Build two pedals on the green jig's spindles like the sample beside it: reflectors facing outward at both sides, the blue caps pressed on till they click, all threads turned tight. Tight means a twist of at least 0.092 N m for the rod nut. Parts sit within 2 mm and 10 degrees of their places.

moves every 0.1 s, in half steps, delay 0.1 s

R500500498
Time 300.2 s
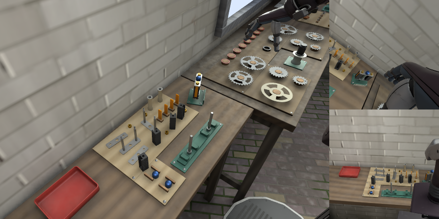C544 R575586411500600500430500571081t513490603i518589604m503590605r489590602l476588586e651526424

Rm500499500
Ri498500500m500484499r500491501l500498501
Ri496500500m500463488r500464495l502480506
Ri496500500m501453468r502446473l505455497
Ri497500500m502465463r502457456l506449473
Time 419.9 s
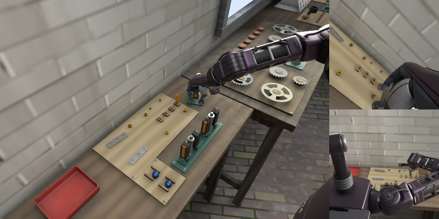C544 R527634403499600502424498564014t513521605i513558606m505537562r492533555l482533550e611574388

R445536607498496500500
R453540591500496500500
R468548560
R485544529
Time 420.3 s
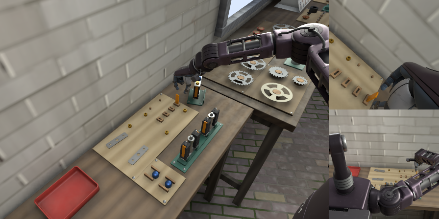C544 R516642423500600499421501562014t513521605i513558606m505537562r492533555l482533550e596576390

R496526509
hold
hold
hold
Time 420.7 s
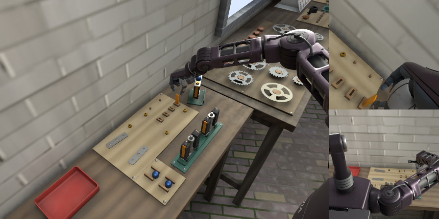C544 R514647427500600500421500561014t513521605i513558606m505537562r492533555l482533550e591580390

hold
hold
R501498496
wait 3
R501504496
R501512496500502500500
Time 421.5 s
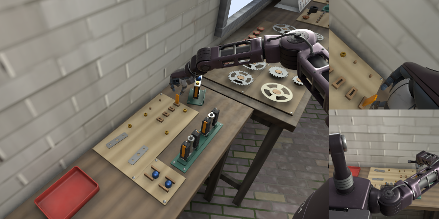C544 R514647427500600500421500561014t513521605i513558606m505537562r492533555l482533550e592580390

R501522498
R501526498
R501518498
hold
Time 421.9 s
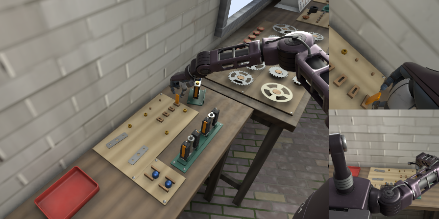C544 R515651427500600500422500562014t513521605i513558606m505537562r492533555l482533550e591582390

hold
Rt500505500i500494500
hold
Rt500505500i501493500
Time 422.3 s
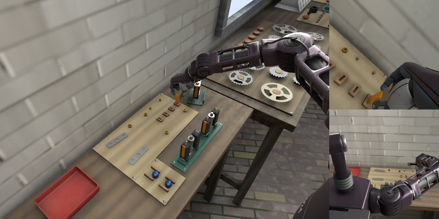C544 R515652427500600500422500562010t513523605i513555606m505537562r492533555l482533550e591582390

Rt500505500i501493500
Rt500504500i501493500
Rt500502500i500496499
Rt500506498i501493497m500500499r500500499
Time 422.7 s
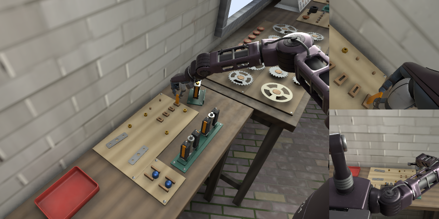C544 R515652427500600500422500562004t513526605i513550607m505537562r492533555l482533550e591582390

Rt500509497i501491496m500500497r500500497l501500498
Ri501492497
Rt501511497i502490497m500500497
Rm500500497r500500498l500500498
